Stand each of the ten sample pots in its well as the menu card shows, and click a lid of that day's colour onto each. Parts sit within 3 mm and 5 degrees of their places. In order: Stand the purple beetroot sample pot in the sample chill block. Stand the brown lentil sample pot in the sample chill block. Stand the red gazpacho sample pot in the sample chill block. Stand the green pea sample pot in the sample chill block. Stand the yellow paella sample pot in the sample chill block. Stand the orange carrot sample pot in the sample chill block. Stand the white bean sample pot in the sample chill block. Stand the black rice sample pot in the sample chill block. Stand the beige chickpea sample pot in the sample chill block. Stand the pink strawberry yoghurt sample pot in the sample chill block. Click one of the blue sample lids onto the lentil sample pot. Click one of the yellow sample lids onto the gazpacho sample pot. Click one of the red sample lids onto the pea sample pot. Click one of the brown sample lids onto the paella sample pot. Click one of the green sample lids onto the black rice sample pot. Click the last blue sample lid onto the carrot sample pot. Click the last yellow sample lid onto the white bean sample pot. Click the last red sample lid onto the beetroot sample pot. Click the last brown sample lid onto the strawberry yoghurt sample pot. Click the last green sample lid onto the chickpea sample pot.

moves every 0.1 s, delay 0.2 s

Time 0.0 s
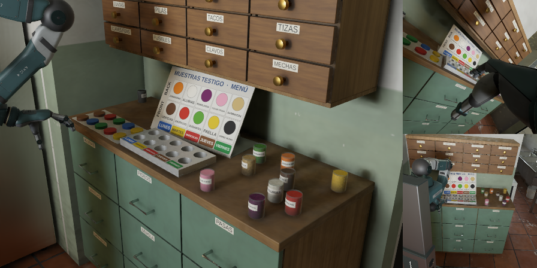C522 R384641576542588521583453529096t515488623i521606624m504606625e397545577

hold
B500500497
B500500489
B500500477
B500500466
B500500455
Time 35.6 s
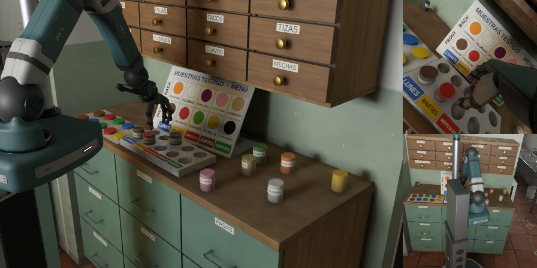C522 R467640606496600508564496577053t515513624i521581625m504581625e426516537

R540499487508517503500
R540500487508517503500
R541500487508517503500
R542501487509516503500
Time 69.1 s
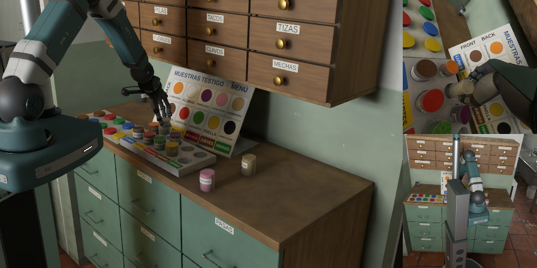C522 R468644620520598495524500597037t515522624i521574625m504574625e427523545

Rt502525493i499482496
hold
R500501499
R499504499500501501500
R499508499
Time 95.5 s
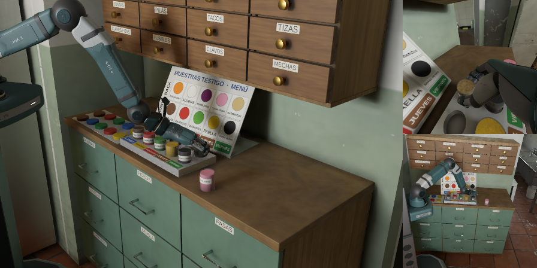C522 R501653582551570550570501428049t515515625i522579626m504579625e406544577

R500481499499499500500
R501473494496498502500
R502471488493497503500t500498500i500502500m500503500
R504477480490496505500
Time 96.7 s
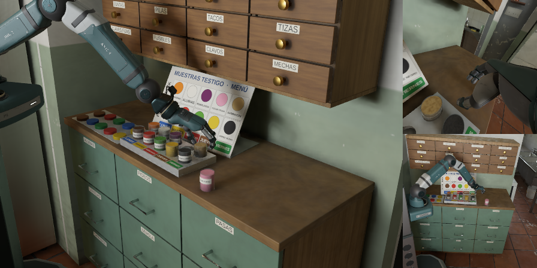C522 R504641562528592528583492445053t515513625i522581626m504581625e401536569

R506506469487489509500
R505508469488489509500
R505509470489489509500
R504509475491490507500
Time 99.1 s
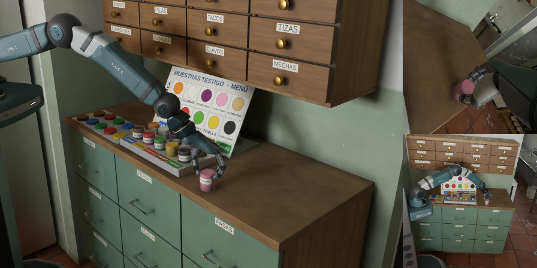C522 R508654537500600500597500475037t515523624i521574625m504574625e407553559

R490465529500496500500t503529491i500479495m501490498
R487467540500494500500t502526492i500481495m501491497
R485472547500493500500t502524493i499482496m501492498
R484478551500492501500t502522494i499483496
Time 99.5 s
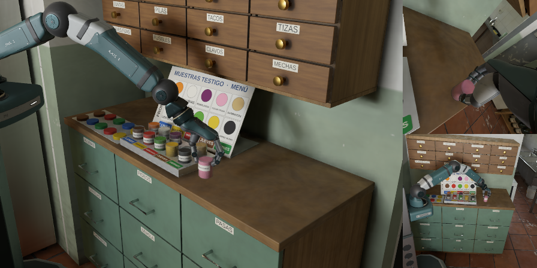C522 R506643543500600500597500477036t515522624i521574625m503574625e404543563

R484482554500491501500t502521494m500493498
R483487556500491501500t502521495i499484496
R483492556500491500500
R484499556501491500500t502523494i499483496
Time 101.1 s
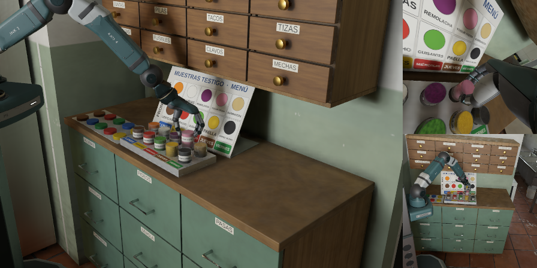C522 R491645596500600500600500508037t515521624i522573625m504573625e399532585

R498509500
R499512500
R500512500
R501511500t502519496i500487497m501494499
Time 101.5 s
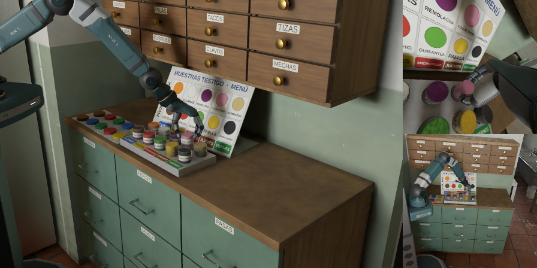C522 R490648596500600501600500507037t515521624i521573626m503573625e399533585

R500508500t501506499i500495499m500498499
Rt500499500i500501500m500501500
Rt500497500i500504500m500503500
R500501500t500496500i500505500m500505500
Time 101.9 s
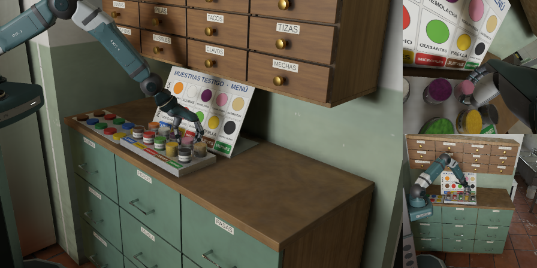C522 R491652596500600501600500507039t515520624i521574626m503574625e401536585

Rt500494500i500505500m500506500
Rt500496500i500502500m500502500
R500498500t500499500
R499490500m501499500
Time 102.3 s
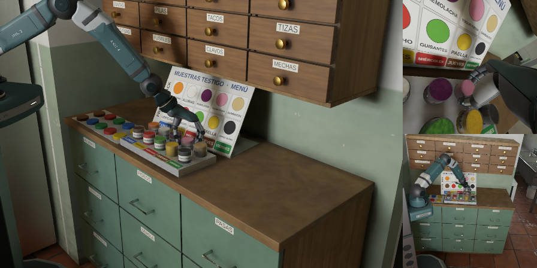C522 R491652596500600501600500507050t515515624i521579626m503580625e401536585

R497481503500499500500t500496500i500504500m501504500
R491475511500497500500t500496500
R484476520500496500500i500503500
R476482532500494500500
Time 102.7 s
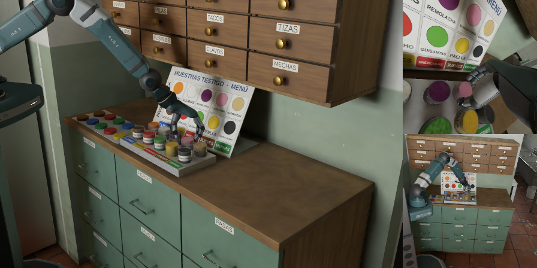C522 R490647597500600501600500508053t515513624i521581626m504581625e400533585

R469489541500492500500
R465496545500490500500
R464500546500490500500
R464503547500489501500
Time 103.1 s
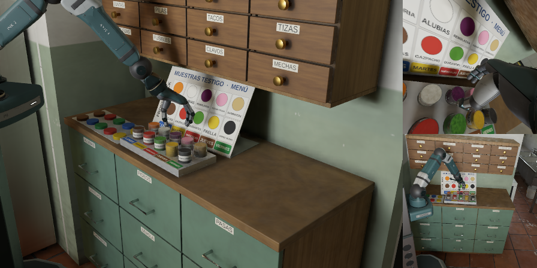C522 R479641610501600500598499517057t515511624i521583626m504583625e392525590

R464504547500489501500
R463506546500489500500
R462509545500489500500
R461512544500489501500
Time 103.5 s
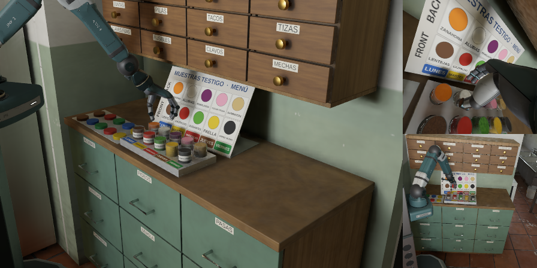C522 R465642629501600500595499532057t515511624i521583626m504583625e386521597

R461515543500490501500
R459517541501490501500
R458519539500489500500
R458521537500489500500
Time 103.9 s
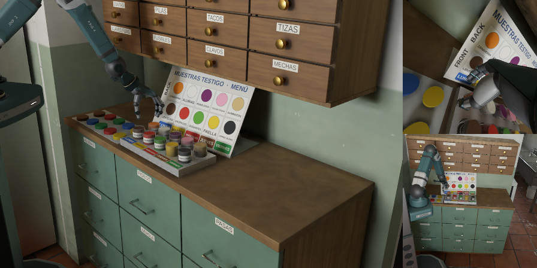C522 R449647646500600500588500547057t515511624i521583626m504583625e382521606

R459521535500489501500
R466517529500491501500
R474512522501493500500
R485507513
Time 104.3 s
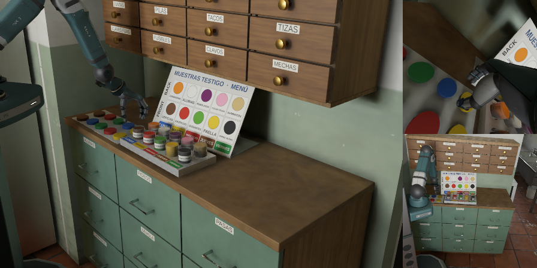C522 R432655660500600499580500560057t515511624i521583626m504583625e380523615

hold
hold
R499500500
R499501500
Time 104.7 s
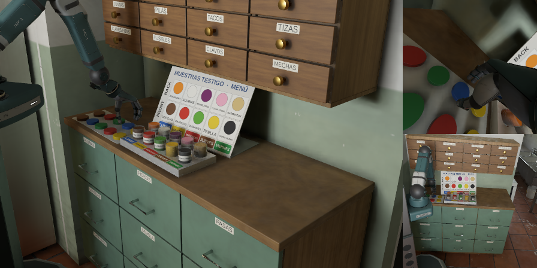C522 R428658664500600500577500563057t515511624i521583626m504583625e379525620

R500505500
R501510500
R501514500
R500514500t500507500i500494500m500494500
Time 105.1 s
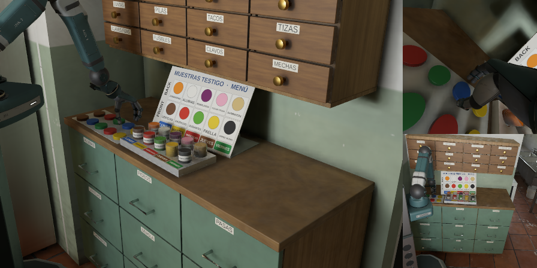C522 R427659664500600500578500563057t515511624i521583626m504583625e379526620

R500509499t500513500i500488500m500488500
R500504499t500512500i500488500m500488500
Rt500502500i500500499m500502500
Rt500506499i499499499m500502499
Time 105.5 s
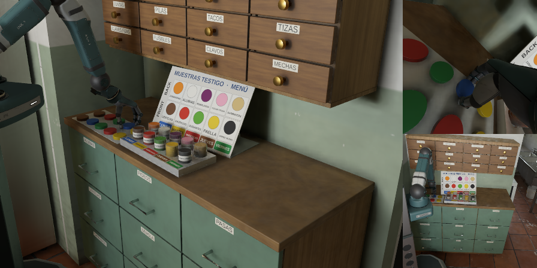C522 R428664664500600500578500563046t515515625i522577626m504576625e382530622

Rt500507499i499498499m500501499
R500502500500500500500t500509499i499494500m500497500
R501500500
R501492499
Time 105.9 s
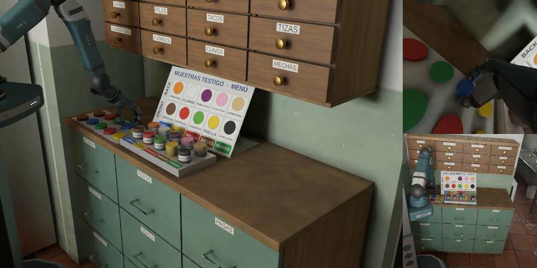C522 R427664664500600500578500563047t515516625i521578625m504578625e382530622

R501481496m500497499
R504470487500503500500i500494499
R509465477500505500500
R514467466500508500500
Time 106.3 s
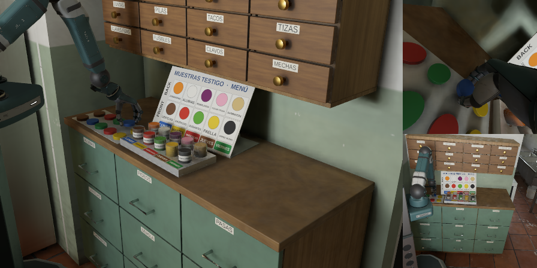C522 R428659663500600500578500563046t515516625i521577626m504577625e380527620

R517473457500510500500
R519480451500512500500
R521485448499512500500
R522492447499513500500
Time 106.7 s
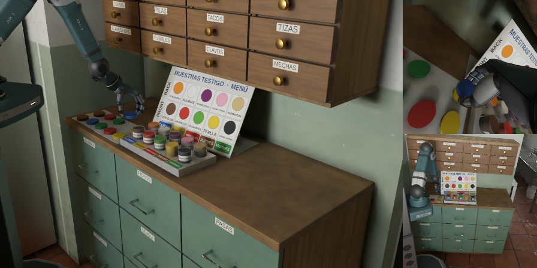C522 R434646649500600501585499553046t515516625i521577626m504577625e376517609

R522499447499513501500t500506499i500496499
R519505456500511500500t500502500i500499500m500499500
R514508467500508500500t500501500i500500501m500500501
R508506481t500501500i500499500m500500501
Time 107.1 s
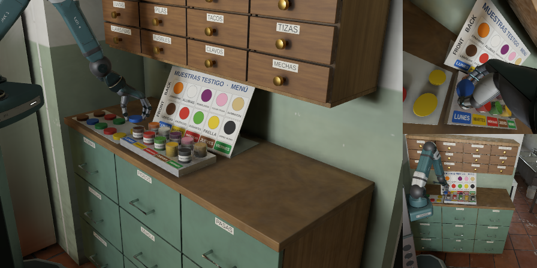C522 R442644629500600500593500536046t515516624i521577625m504577625e376514599

Rt500501500i500499500m500499500
R501500497m500499499
hold
R501500499500500500500t500502500
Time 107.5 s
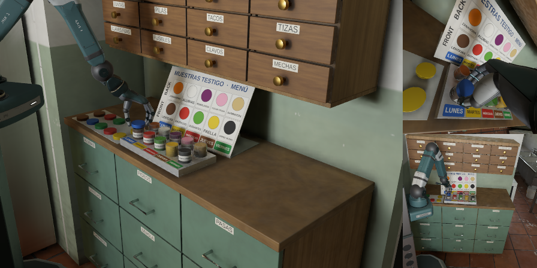C522 R445646622500600500595500532048t515515625i521578626m504578626e379515596

hold
hold
Rt500503500i500498500
R499502500500499499500i500498499
R498505500
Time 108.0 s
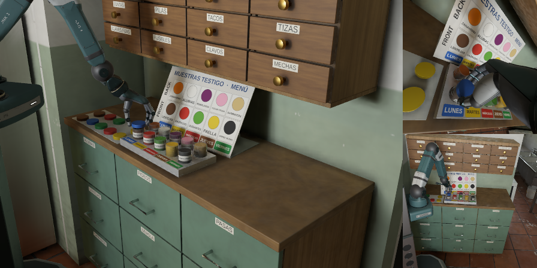C522 R445646622500600500595500531048t515515625i521578626m504578625e379515596

R499508500m500499499
R500510500t501508499i499495500m500498500
R500511500t502522496i499487498m500494499
R500511500500500499500t503534490i499478495m500489497
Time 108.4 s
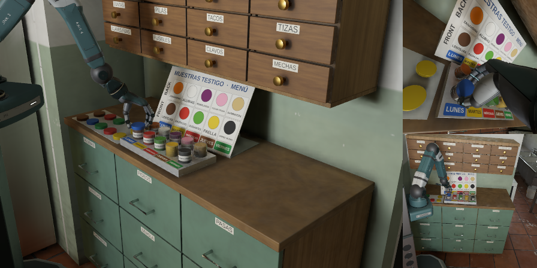C522 R444648622501600500595499532047t515515625i521577625m504577625e381516597

R500511500t504538488i499475494m501487497
R500513500m501488497
R500513500i499476494
hold
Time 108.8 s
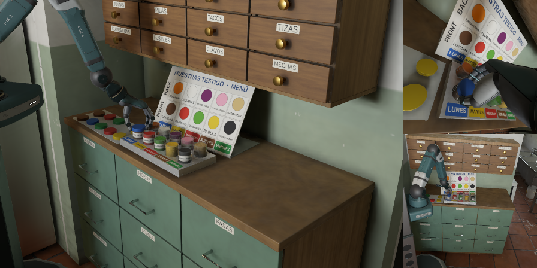C522 R445650622502600500595498532043t515518624i521576625m504576624e383518598

hold
R500506500
R500502500t502529492i499483496m501492498
R500501500t501510498i500494499m500497499
R499501500t500499500i500501500m500501500
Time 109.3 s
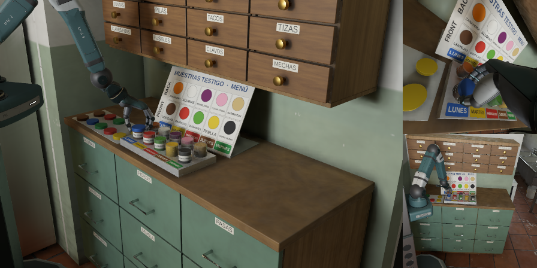C522 R445651622502600500595498532043t515517624i521575625m504575624e384519598

Rt500497500i500503500m500503500
Rt500496500i500505500m500505500
R500501500t500495500i500505500m500506501
Rt500497500
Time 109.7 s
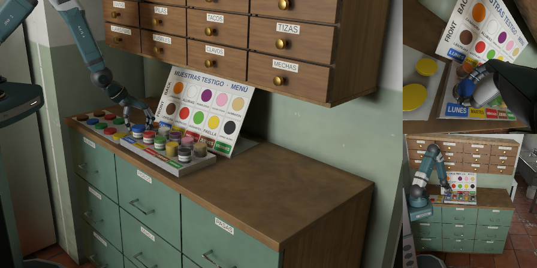C522 R445651622502600500595498532048t515515624i521578625m503578624e383518598

R500498500t500499500i500501500m501500501
R499490501t500501500
R497482503500499500500t500499500i500501500m501500500
R492479509500497500500t500499500m500501500
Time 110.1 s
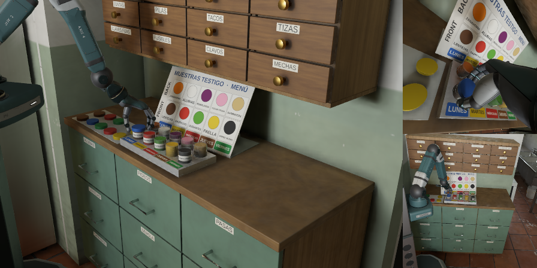C522 R445651622501600500595499532056t515511624i522582625m504583625e383518598

R486483515500495500500
R478495522500493501500
R471508526500492501500
R467523524500492501500
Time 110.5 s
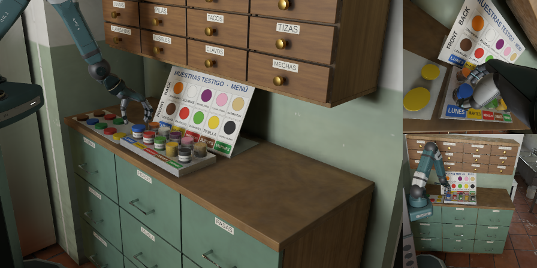C522 R442643625502600500593498536057t515510624i522583625m504583625e377513597

R467532519500493501500
R471532513500494501500
R478525509500496501500
R488514505
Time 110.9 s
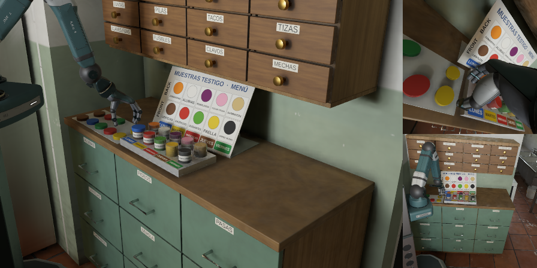C522 R429651634501600500589500546057t515510624i522583625m504583625e377516604

R495505503
hold
hold
R500500500
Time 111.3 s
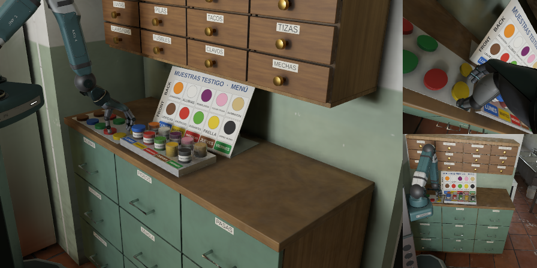C522 R423658636500600500587500549057t515510624i522583625m504583625e380520608

hold
R501503500
R501508500
R501513500
R500514500
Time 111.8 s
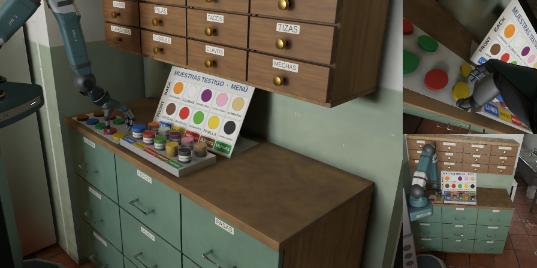C522 R423658637500600500587500549057t515510624i522583625m504583625e381520608

R500511500t500512500i500488500m500488500
R500507500
Rt500511500i500489500m500490500
R499502499500500500500t500503500i499500500m500502500
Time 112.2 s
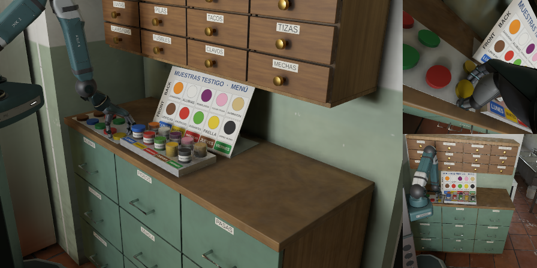C522 R424663637500600500587500549052t515513624i522580625m504580625e384524610

Rt501507499i499499499m500501499
Rt501508499i499498499
Rt501509498i500494499m500497499
R500496500t501509499
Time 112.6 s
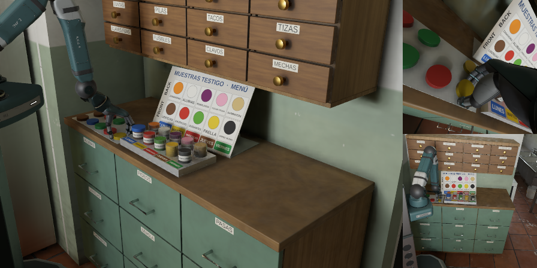C522 R424664637500600500587500549047t515515625i521577625m504577625e385525610

R501487499m500496500
R504473496500501500500
R511460490500504500500
R519455483500506500500
